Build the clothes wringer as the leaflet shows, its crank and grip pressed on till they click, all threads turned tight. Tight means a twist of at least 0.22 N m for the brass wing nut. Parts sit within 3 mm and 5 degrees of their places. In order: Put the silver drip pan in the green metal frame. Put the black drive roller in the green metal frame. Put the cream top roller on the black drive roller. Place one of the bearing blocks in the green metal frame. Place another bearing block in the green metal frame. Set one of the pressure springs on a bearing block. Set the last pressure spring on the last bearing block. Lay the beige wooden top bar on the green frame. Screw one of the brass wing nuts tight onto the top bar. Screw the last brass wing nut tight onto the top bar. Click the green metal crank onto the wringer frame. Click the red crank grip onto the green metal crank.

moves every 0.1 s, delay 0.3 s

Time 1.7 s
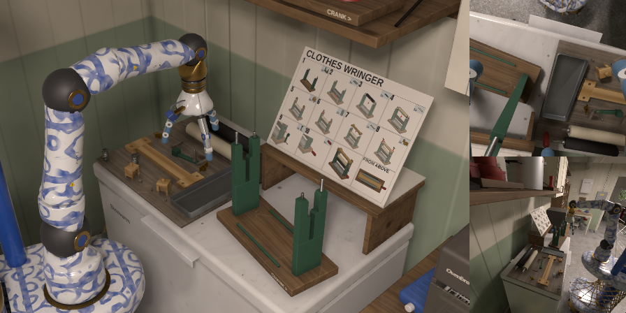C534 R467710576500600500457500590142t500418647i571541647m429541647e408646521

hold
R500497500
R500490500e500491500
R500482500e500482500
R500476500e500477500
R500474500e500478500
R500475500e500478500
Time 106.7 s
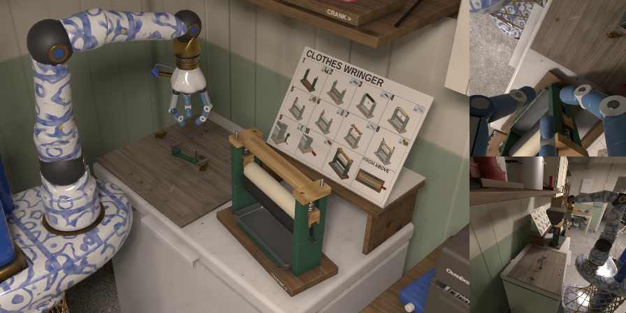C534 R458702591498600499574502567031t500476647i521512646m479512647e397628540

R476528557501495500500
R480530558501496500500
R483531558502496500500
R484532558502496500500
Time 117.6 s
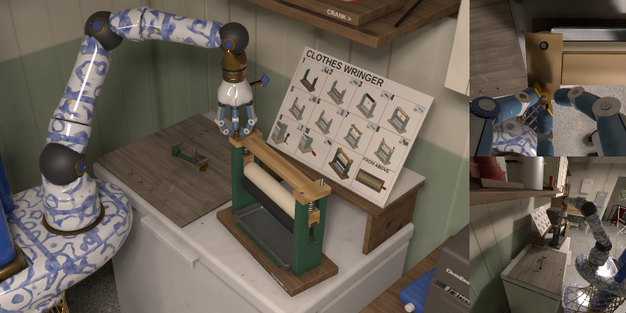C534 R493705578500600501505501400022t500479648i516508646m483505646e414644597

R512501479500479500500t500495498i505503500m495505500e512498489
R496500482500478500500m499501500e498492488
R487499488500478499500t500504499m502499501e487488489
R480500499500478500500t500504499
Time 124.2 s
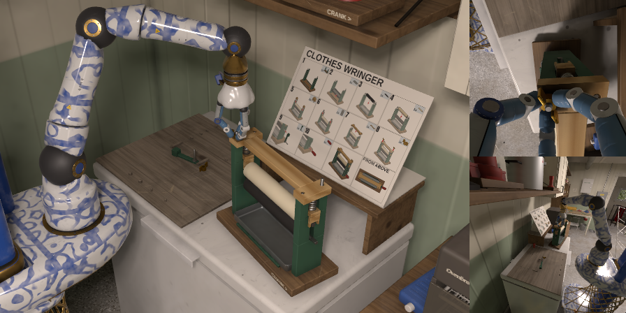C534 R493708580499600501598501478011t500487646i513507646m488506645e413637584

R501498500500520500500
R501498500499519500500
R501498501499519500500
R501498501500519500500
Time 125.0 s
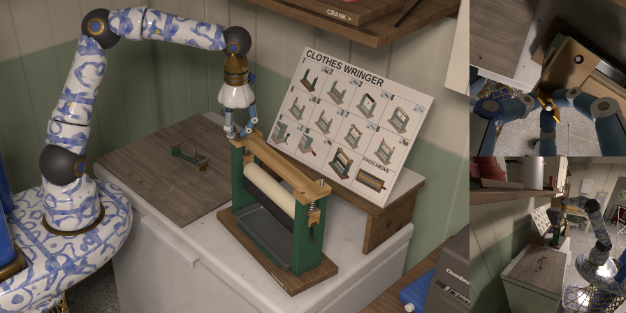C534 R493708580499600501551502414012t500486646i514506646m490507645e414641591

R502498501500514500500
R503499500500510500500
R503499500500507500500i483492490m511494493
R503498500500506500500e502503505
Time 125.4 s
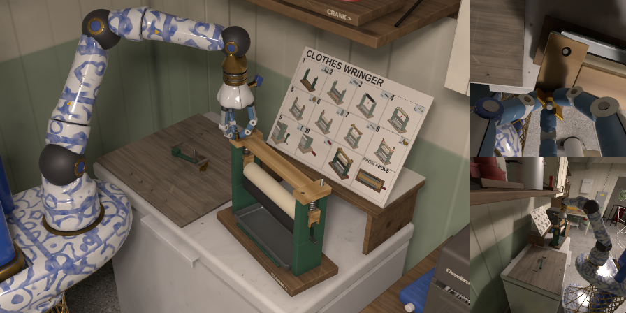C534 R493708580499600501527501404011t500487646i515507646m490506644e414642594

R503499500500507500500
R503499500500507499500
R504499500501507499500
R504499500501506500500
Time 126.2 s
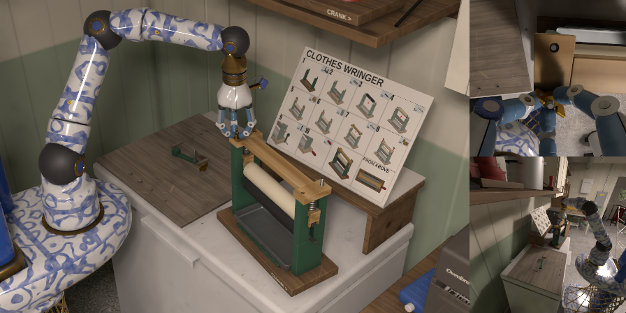C534 R492708580499600501508501400011t500487646i517505646m492505643e414643596

R504499500500507499500
R504499499500507499500
R505499499500507500500
R505499499500507500500
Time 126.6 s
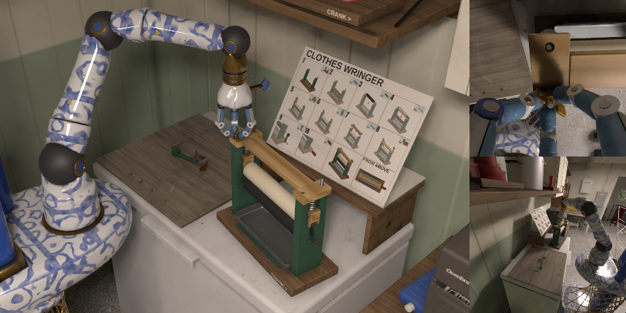C534 R492708580498600501498501400011t500487645i518505647m493505643e414644597

R505499499501507500500
R502501500500499500500
hold
R502500499
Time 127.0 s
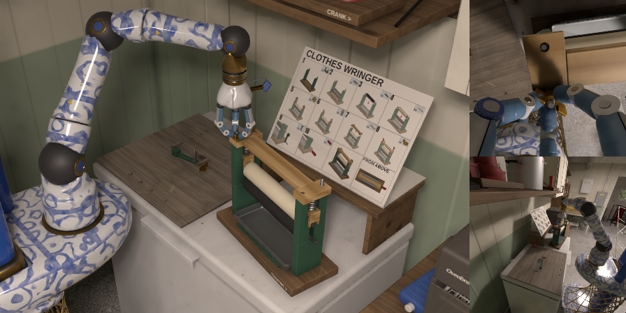C534 R492708581499600501489501401010t500487645i518505647m493505643e414645598

R502500499
hold
R501500500
hold
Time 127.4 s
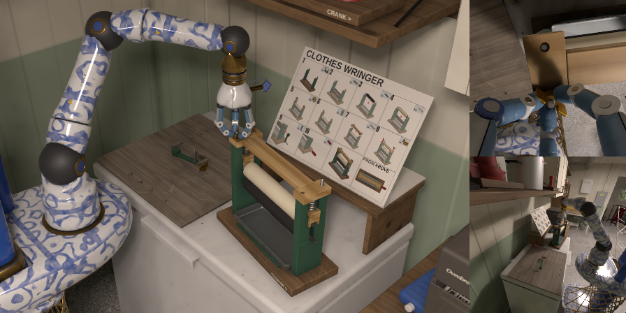C534 R492708581499600501491500400010t500488645i518505647m493504643e414645598

hold
hold
R500500500
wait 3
R502500499500490501500t500508496i482493492m507495496
R502501499501480501500t500504498i491497497m503498498
R502501499501476500500t500499500i501500500m500501500
R501500500500477500500m500501500
R501500500500484500500t500499500i503500500m500502500
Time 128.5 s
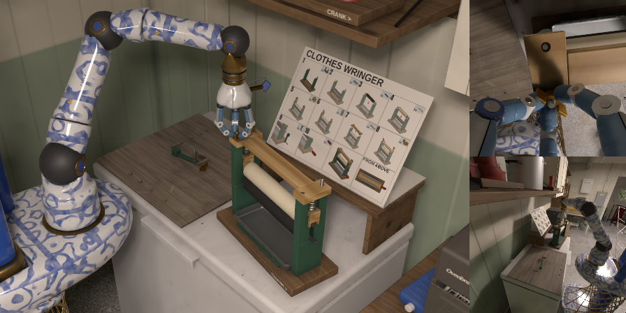C534 R492708580498600500500500400010t500488645i518506647m492504643e414643596

R501498500500491500500t500498500i503500500
R501492500t500496500i504502500m499503500
R501486500t500489501i507506500m490509501
R500481500t500486501i506507500m485510502
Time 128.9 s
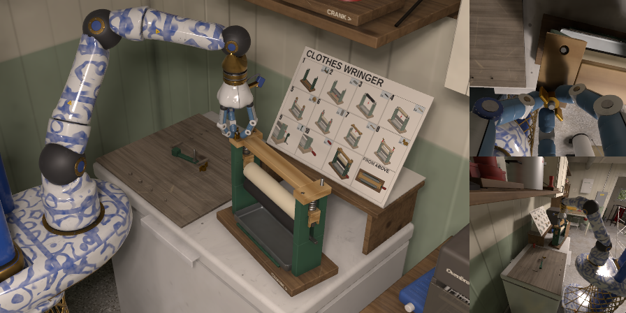C534 R492708580498600501527501404014t500486645i520507647m490504644e413641593

R499478499i504506500m487507503
R499485499i501503500
R500494500t500498500
Rm498501500
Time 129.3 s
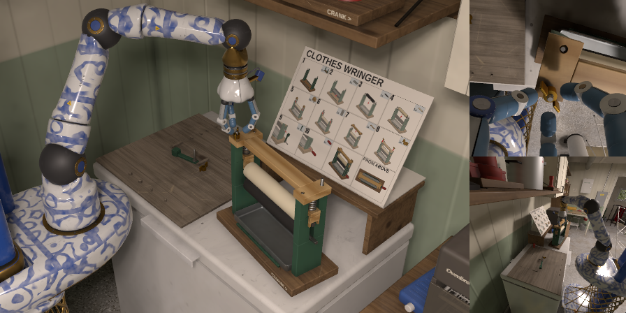C534 R493701580498600500529501404036t500474646i526513647m480513645e413640591

hold
R500499500t500502501i497499500m503498500
R498491503t500504500i495498499
R496483508500501500500t500505500i495498500m504498500e497500502
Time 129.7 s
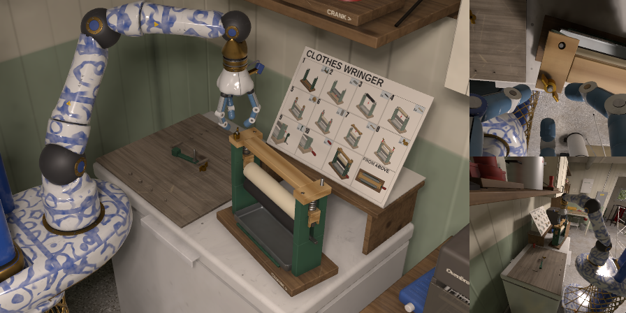C534 R493699580498600500529501404043t500471646i526514647m475515647e413640591

R492487518500503500500t500503499i496498499m503498499
R488499528500504500500t500506498i491495497m508495497
R482514540501505500500t500501499i498499499m502499499
R479527548501507500500t500505498i493496497m507496497
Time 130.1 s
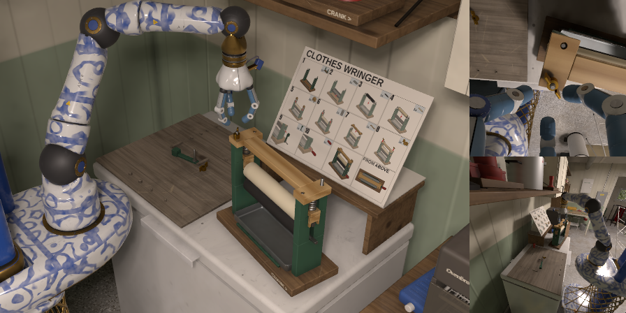C534 R491694582498600500528501404035t500475646i522513647m478513647e412640592

R479538549500508500500t500498502i504502502m497502502
R480546546500507500500t500498502e481515527
R483552540501507500500e484518528
R485556536501507500500
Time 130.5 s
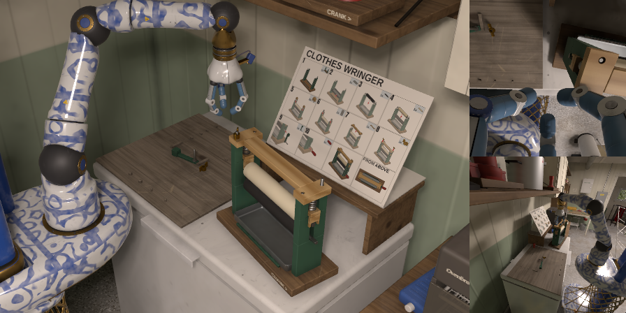C534 R484702600498600501519501402023t500479645i516509644m484510644e403642599

R487558533500507500500
R487559532500507500500
R486559532501507499500
R486559532501507499500e493528524
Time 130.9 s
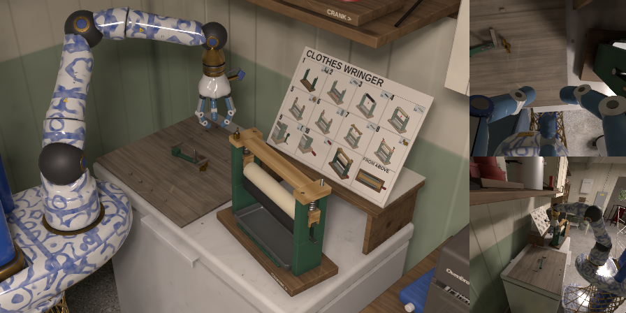C534 R476724616498600501509501400031t500476647i521512647m480512647e398650611

R486558532501508499500e494531524
R487555532501508499500e495531522
R488545527501507500500e496526517
R491534520501505500500
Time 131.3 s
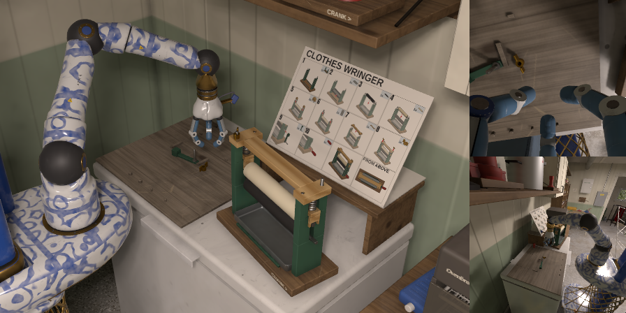C534 R471749630498600500498500400032t500476647i521512647m480512647e395663621

R496518511
R499506504
hold
hold
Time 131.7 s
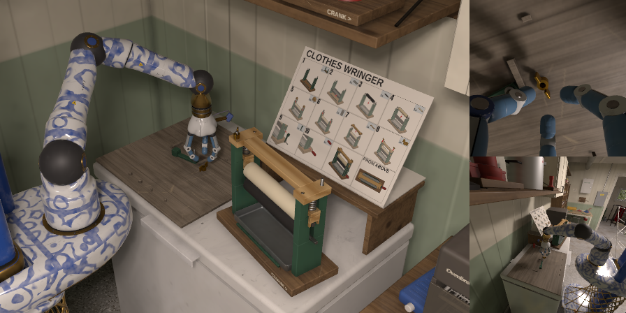C534 R466767640498600500489500401032t500476647i521512647m480512647e394671627

hold
R500510499
R500519499500501500500
R500521500
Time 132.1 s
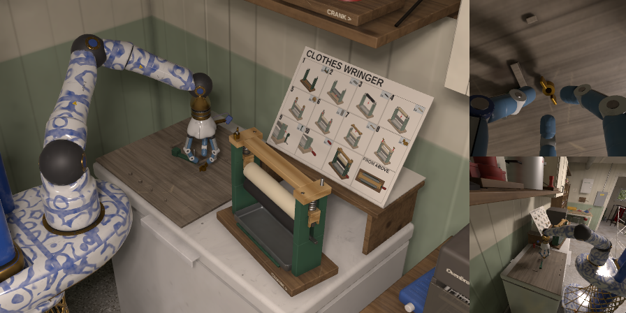C534 R466767640499600501489501401032t500476647i521512647m480512647e394671627

R500517500
R500509499
R500503499
R500500500
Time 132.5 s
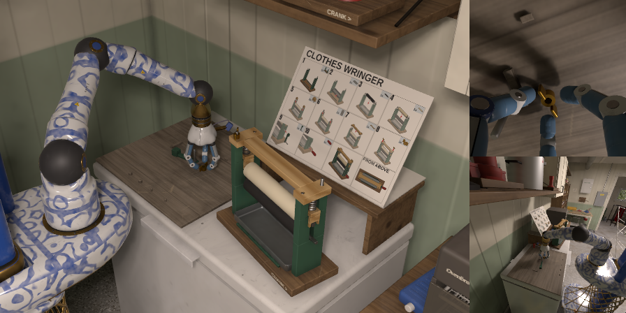C534 R466775640499600501488501401032t500476647i521512647m480512647e396675628

hold
Rt500504500i497499500m503498500
Rt500509500i492496500m507496500
Rt500503499i498499499m502499499
Rt500505498i493496497m507496497
